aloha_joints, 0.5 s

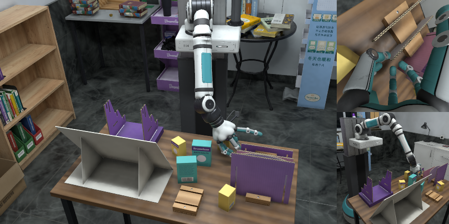R joints -10 64 82 59 39 -32, 662 243 62, 7 56 -83, 99 -12 0, 29, tips 0 -22 147, 110 -36 130, 13 18 147, -13 19 147, -35 -11 147. Torso joints 761. Base. Camera 1863 260 1035, -81 -21 -54, -21 98 -6
[-0.173, 1.120, 1.434, 1.031, 0.676, -0.563, 0.19, 0.000, -0.022, 0.147, 0.110, -0.036, 0.130, 0.013, 0.018, 0.147, -0.013, 0.019, 0.147, -0.035, -0.011, 0.147, 0.761, 0.000, 0.000, 0.000]

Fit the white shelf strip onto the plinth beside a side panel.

[-0.196, 1.174, 1.387, 1.050, 0.661, -0.563, 0.19, 0.000, -0.022, 0.147, 0.111, -0.036, 0.129, 0.013, 0.018, 0.147, -0.013, 0.018, 0.146, -0.036, -0.011, 0.147, 0.761, 0.000, 0.000, 0.000]
